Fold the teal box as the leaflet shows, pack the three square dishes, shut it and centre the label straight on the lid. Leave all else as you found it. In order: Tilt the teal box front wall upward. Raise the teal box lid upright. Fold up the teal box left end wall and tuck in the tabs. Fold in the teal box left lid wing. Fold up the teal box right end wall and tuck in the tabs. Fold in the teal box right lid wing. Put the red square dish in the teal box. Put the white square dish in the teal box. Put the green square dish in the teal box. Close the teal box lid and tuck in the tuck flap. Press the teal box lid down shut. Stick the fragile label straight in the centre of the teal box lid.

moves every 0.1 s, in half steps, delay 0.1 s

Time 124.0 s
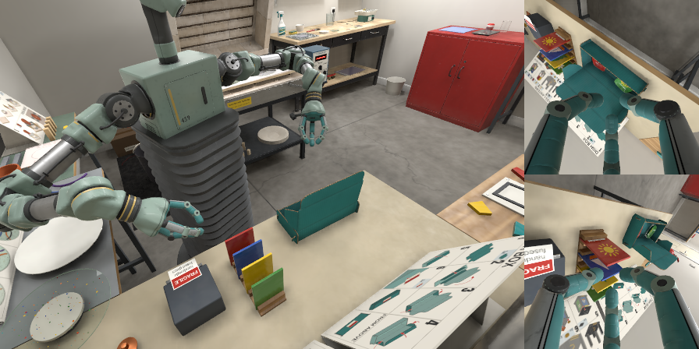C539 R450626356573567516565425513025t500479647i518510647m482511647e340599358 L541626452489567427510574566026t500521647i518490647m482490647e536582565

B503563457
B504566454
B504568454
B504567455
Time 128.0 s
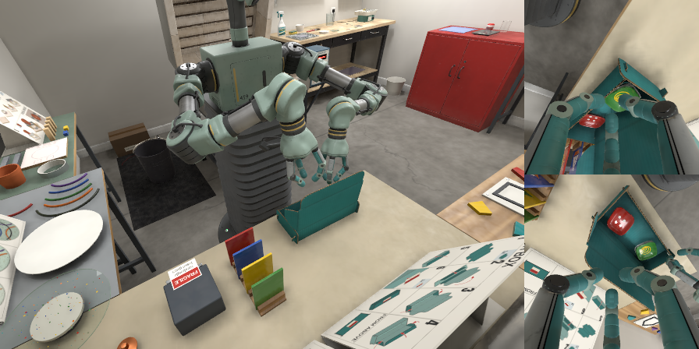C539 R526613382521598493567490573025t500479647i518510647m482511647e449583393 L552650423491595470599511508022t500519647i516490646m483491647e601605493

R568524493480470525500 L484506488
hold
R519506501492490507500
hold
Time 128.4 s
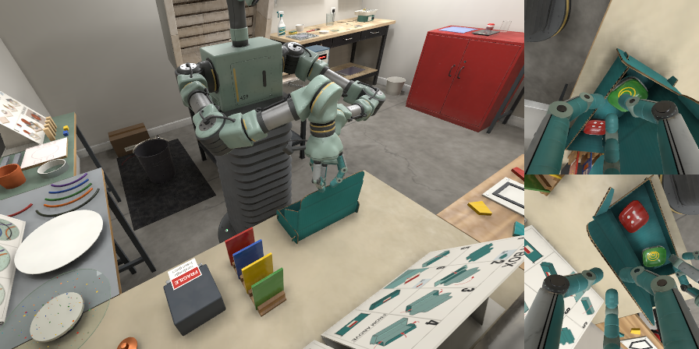C539 R538617380509599486554507584025t500479647i518510647m482511647e466582398 L549653419497596473600502499022t500519647i516490646m483491647e597605486

hold
hold
hold
hold
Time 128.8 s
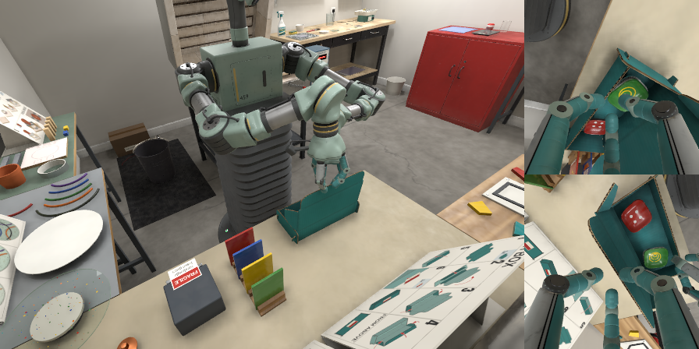C539 R538617380508598485553509585025t500479647i518510647m482511647e467582399 L548652419498596473600502499022t500519647i516490646m483491647e597605486

hold
R499496503 L498496501
hold
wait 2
R498512504 L498514501
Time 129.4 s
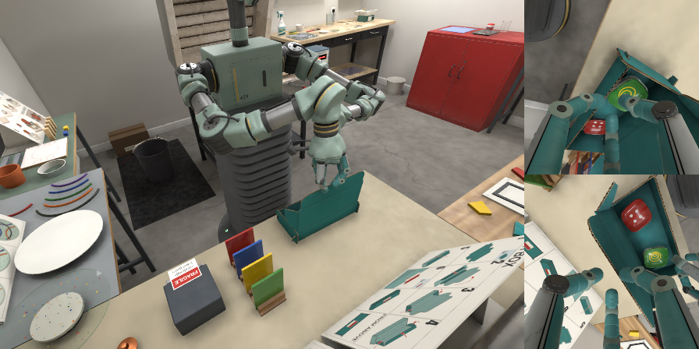C539 R539617380508598485553509585025t500479647i518510647m482511647e467582399 L548652419497596473600502499022t500519647i516490646m483491647e597605486

R496530505 L498530501500502500500
R497546506 L499546503
R494550506t500505500i495497500m504497500e505550509 L499548503t500495500i497502500m504502500
R496538505498500501500m505497500e502538508 L499536503i496502500
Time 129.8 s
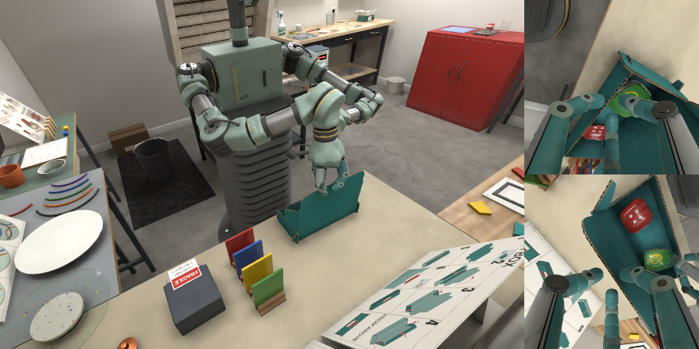C539 R538622381508598485553509584025t500479647i518510647m482511647e467585399 L549657419497596473600502498022t500519647i516490646m483491647e597607487

Rt500506500i494497500e505530509 Lt500494500i496502500m504503500
R497506506497500499500t500506500i494497500m505497500 Lt500494500i496503500m505503500
R496500505496500498500t500505500i498499499m505497500 Lt500494500i496503500
R496498505t500506500m505497500 Lt500494500i496503500m505503500
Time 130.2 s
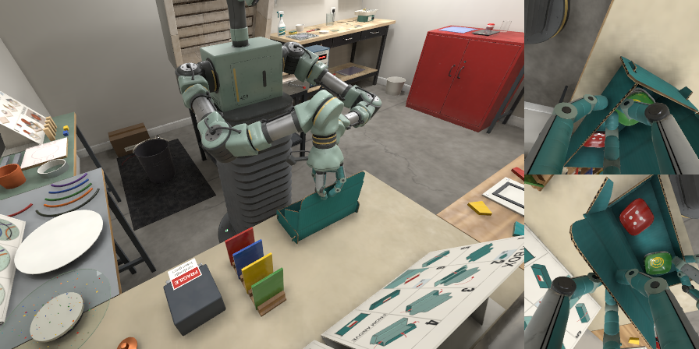C539 R538626381508598484553509584011t500487647i511506648m488507647e467590400 L549661419497596473600503498009t500511647i512493647m489494647e596611488

R495498503t500506499m505497499 Lt500494500i501500500m505503500
R496498505497500499500t500506500m505497500 Lm505503499
R495498507494500497500t500505500m505497500 Lt500497499i497502499m502501499
R492500514483500491500t500505497i492495496m507496496 L497500502t500488492i483510491m514508490
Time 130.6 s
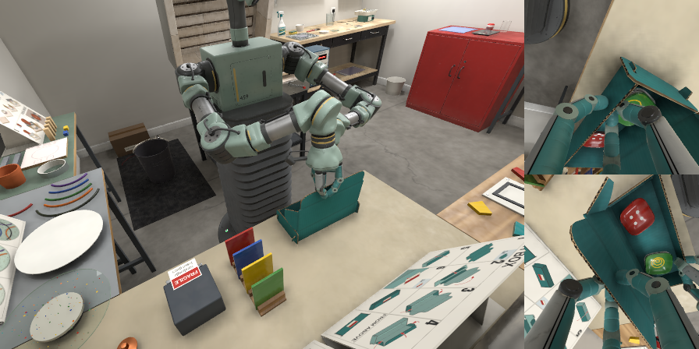C539 R538626381509598482553510584004t500492647i512507647m493504647e466591400 L549661419497596473600502498004t500507648i512493647m493496647e596611488

R488502519469500483500t500515489i479488486m519489484 L497502502t500478485i472516480m525515479
R485504525459500477500t500524482i469482475m529483472 L497504502t500478485i472516478m526515478
R483506526454500473500t500525481i468482473m530482470 L497504502t500481487i475515481m523514481
R484506528453500474500 Lt500480486i474516480m524515480
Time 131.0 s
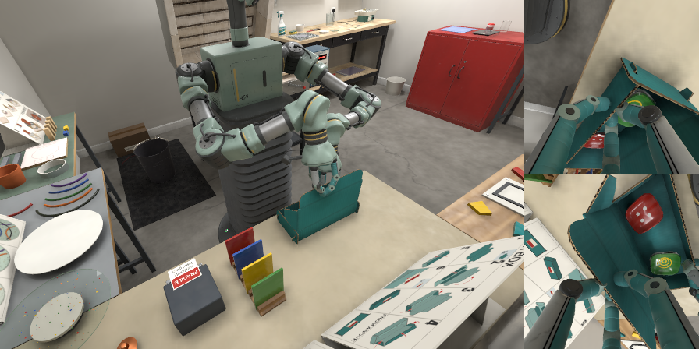C539 R537626383517593468554519582000t500495645i509506645m495503645e462594399 L549661419497596473600502498000t500505646i509494646m494496646e596611488

R483508526453500474500 Lt500477484i471517476m527516476
R486510524450500474500 Lt500475482i468518473m530518473
R487514521450500474500 Lt500474480i468519471m530518471
R488514519450500474500 Lt500474481
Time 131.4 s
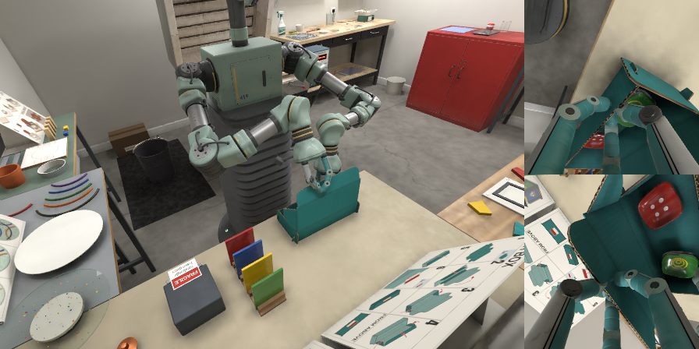C539 R535627387529579446557531576000t500495645i509506645m495503645e456602399 L549661419497596473600502498000t500505646i509495646m495496645e596611488

R488516516452502473500i470482474
R490518515452502473500m530483472
R492520514452502473500
R491522512450500474500
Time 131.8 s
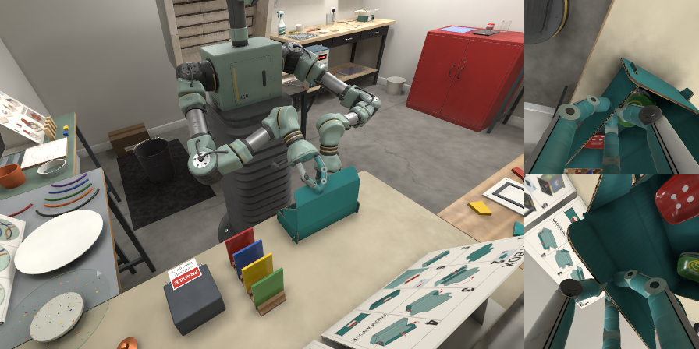C539 R534628389538558428562541567000t500495645i509505645m495503645e451612402 L549661419497596473600502498000t500505646i509495646m495496645e596611488

R493526511450500474500
R492532509450500474500t500524483
R493540508450500474500
R493550508450500474500
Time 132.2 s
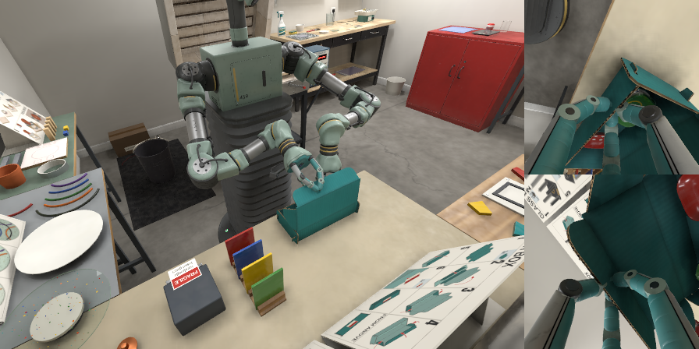C539 R533630390545531416569548555000t500494645i509505644m495503645e447619405 L549661419497596473600502498000t500505646i509495646m495496645e596611488

R493558508453500474500
R491552512456498477500m530483472
R488540516461498481500
R487528521465498483500e501526518
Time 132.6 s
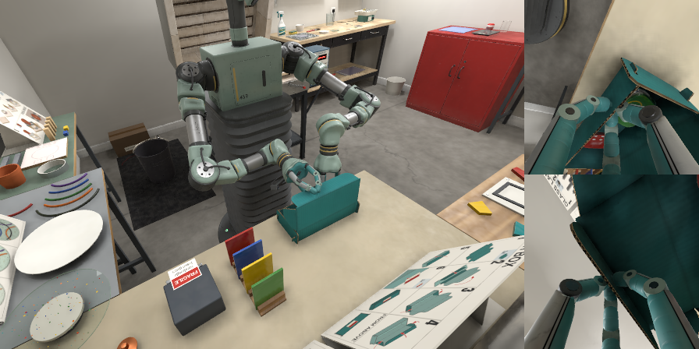C539 R533634392547501412576549541000t500494645i509504645m494502645e445624408 L549661419497596473600502498000t500505646i509495646m495496645e595611488

R485522522470500485500e504524519
R489518518479500491500
hold
R496510505 Lm530518472
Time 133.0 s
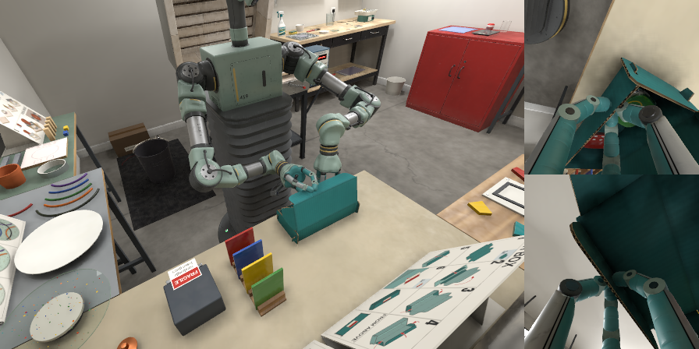C539 R531635395547483413580549534000t500494645i509505645m495502645e445628410 L549661419497596473600502498000t500505646i509495646m495496645e595611488

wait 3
Lt500475481i468519472
L498500501t500483488i476514482m521513482
L497498502t500501497i493504495m504503495
L498496501t500513501i507496501m490494501
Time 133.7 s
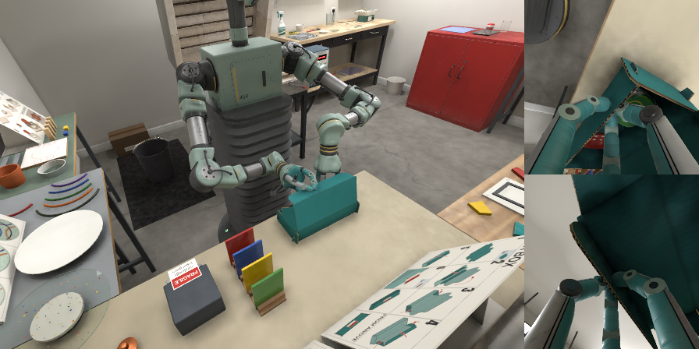C539 R531635395547482414580549533000t500494645i508505645m495502645e445628411 L548661419497596473600503498000t500506646i509495646m494497645e596611488

L499494503t500515501i509495501m489493502
Lt500514501i509494501m490492502
L499492503t500506500i505497500m494496501
L498488501t500501500i501499500
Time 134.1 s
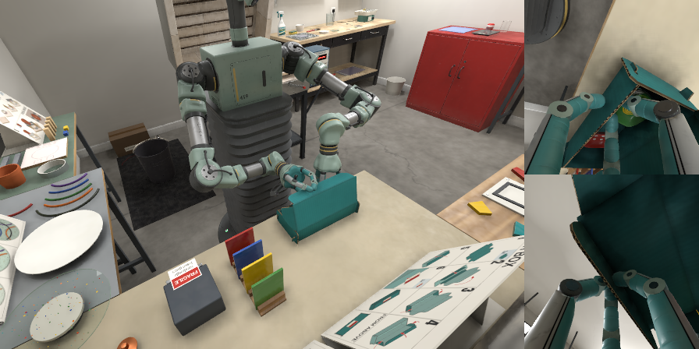C539 R531635395547482414580549533000t500494645i508505645m495502645e445629411 L548661419497596473600502498024t500521646i517490646m484490646e596611488

L498466501t500498500m499500500
L498438504501498502500t500504500i505497500m495497500
L499406514506494510500t500511500i510494500m490494500
L501386525509486520500e532424500
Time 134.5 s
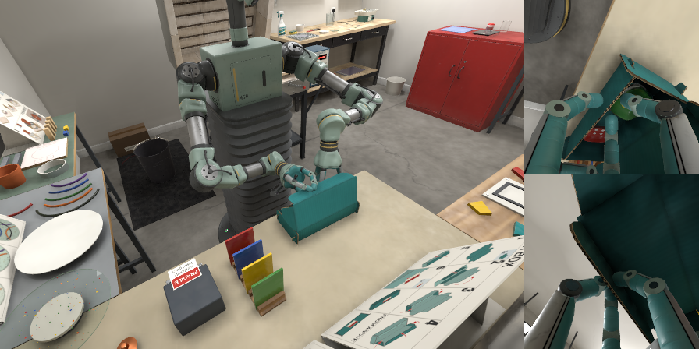C539 R531635395547482414580549533000t500494645i508505645m495502645e445629411 L548656420497596473600503499030t500523646i520489646m480488646e597609487

L507380528515480530500e536424509
L513388527516478535500
L523404516518476538500m499500500
L534420506518476538500
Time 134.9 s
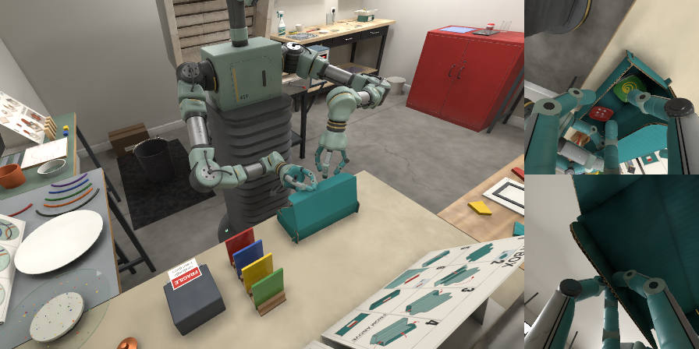C539 R531636395547482414580549533000t500494645i508505645m495502645e445629411 L549639424485596478598517509048t500532646i528484646m473484646e602597488

L541436495518476538500
L547452485518476538500
L552472474518476538500
L554488466516476539500
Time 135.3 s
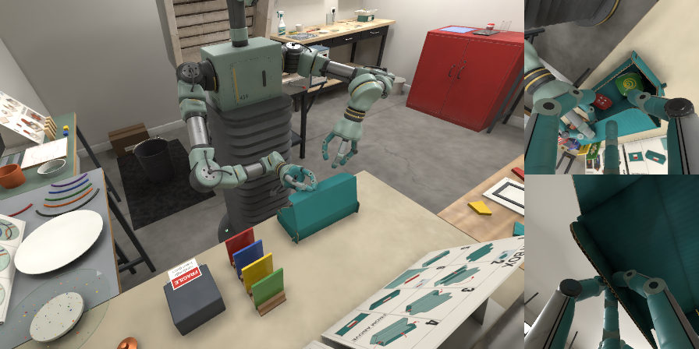C539 R531636395547482414580549533000t500494645i508505645m495502645e445629411 L555629423468593484591535524048t500532646i528484646m472484646e606591492

L556504456516476539500
L554516450516474539500
L555528443518474538500
L546536441516476535500
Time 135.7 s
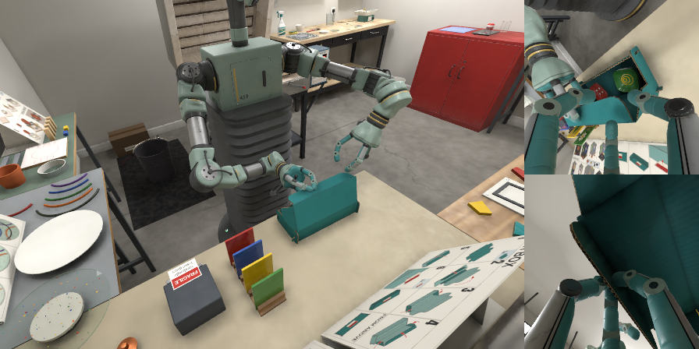C539 R531636395547482414580549533000t500494645i508505645m495502645e445629411 L564629416451586487577550539048t500532646i528484646m472484646e606592492

L525540451516482528500
L496540465515490517500
L481536479516496512500
L476532486517498509500
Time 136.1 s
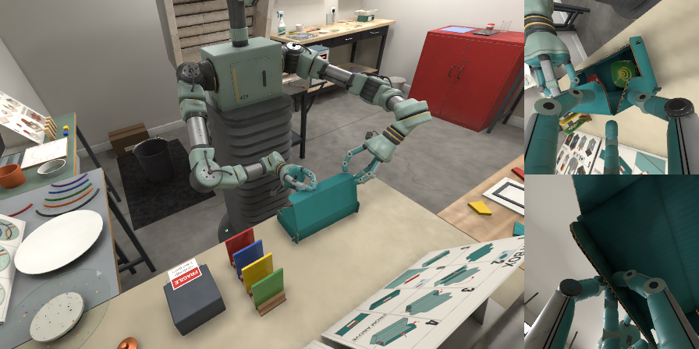C539 R531636395547482414580549533000t500494645i508505645m495502645e445629411 L568635409440579489566557549048t500532646i528484646m472484646e601595486

L480530493519498510500
L485526497520500511500
L490522499
L493514500509500504500t500498499i496502499m503502499
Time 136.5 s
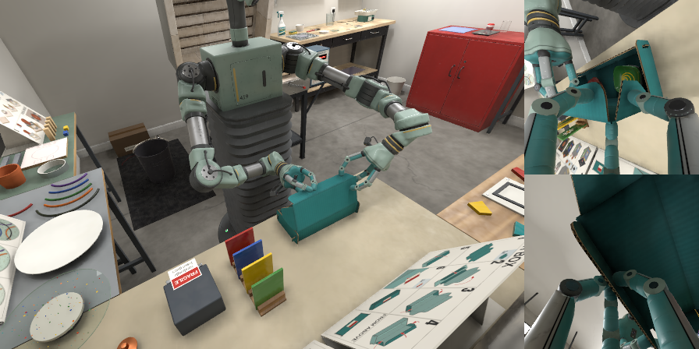C539 R531636396547482414580549533000t500494645i509505645m495502645e445629411 L565639408435576497561556556050t500532646i530483646m472484646e597596481

Lt500495499i491505498m507504498
L494506501
hold
hold
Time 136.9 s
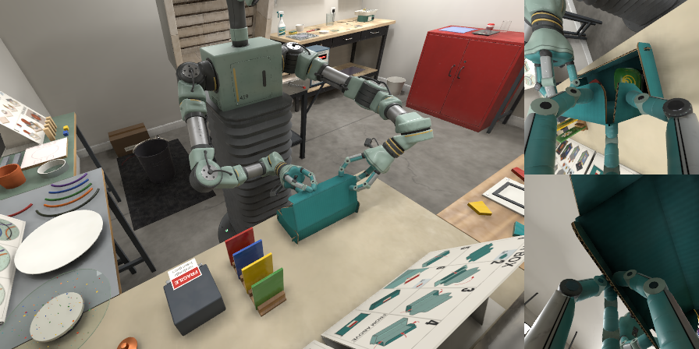C539 R531636396547482414580549533000t500494645i509505645m494502645e445629411 L564640408433574499561555557044t500529646i530483646m477487645e595596479

hold
Li493504499
Rt500524483i470483474m530484472 Lt500501500i495502500m500499500
R499502498504500502500t500515489i479488483m521489482 Li496502500m499499501
Rt500495498i497499496m500501496 Lt500502500i497501500m498498501
